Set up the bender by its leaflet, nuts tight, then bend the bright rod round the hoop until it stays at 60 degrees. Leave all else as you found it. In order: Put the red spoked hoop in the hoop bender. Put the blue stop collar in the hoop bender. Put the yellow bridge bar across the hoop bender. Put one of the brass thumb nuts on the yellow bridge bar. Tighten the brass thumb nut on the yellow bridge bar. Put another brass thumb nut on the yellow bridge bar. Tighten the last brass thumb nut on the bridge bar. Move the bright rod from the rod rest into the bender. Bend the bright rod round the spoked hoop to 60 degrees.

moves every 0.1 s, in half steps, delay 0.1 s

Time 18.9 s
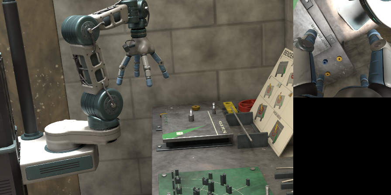C516 R486595652500600500474500597160t500407658i593500658m500593658r407500658e441539598

hold
B505500504
B518500515
B533501528
B545502539
R502502504 B551502542
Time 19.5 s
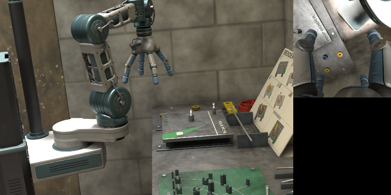C516 R495595662500600500467500595160t500407658i593500658m500593658r407500658e454539605

R500500502 B549502539
B540501532
B525501521
hold
R496498496
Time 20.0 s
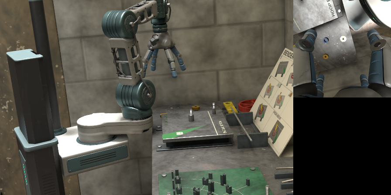C516 R508595678500600500458500591160t500407658i593500658m500593658r407500658e471539617

hold
R502500500
hold
hold
R518506501500506500500e485506518
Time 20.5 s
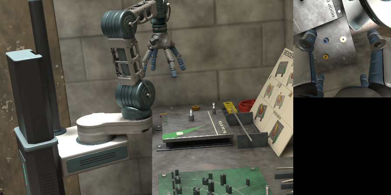C516 R507595677500600500458500591160t500407658i593500658m500593658r407500658e471539616

R542514503500514500500e469510541
R568524504500526500500e478504561
R588528501500534500500e508492564
R606534501500540498500
R616540503500544498500
